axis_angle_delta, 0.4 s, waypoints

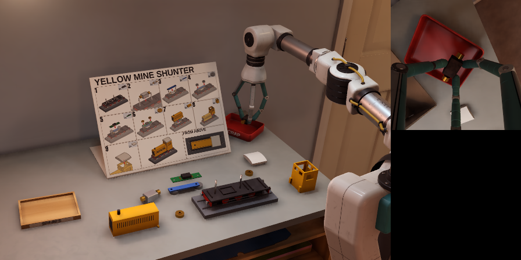R 785 -284 60, -1 0 -100, -92 -40 1, 27, tips 0 -23 200, 16 10 199, -16 9 199. Camera -419 768 878, 72 -50 -48, -54 -84 5

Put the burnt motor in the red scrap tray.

position: 0.0 0.1 -1.3; rotation: -0.86 -0.51 -0.01 0.3; gripper: 1.3; thumb: 0.0 0.7 -0.2; index: 0.0 -0.4 -0.1; middle: 0.1 -0.5 -0.1
